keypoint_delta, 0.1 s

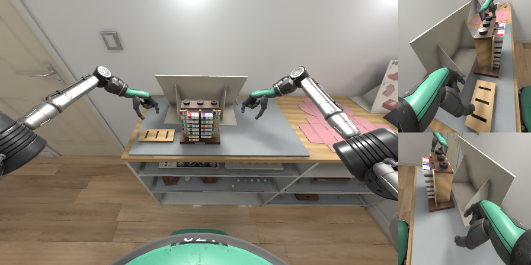R 241 400 490, -23 94 -26, -76 -1 65, 35, tips 15 12 124, 15 81 125, 7 44 74, -10 40 66, -21 39 60. L -233 402 488, 21 94 -26, -78 0 -63, 38, tips 15 -10 124, 15 -83 125, 6 -44 74, -10 -40 66, -21 -39 60. Base. Head 0 45. Camera 543, 0 74 68, 100 0 0

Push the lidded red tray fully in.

done
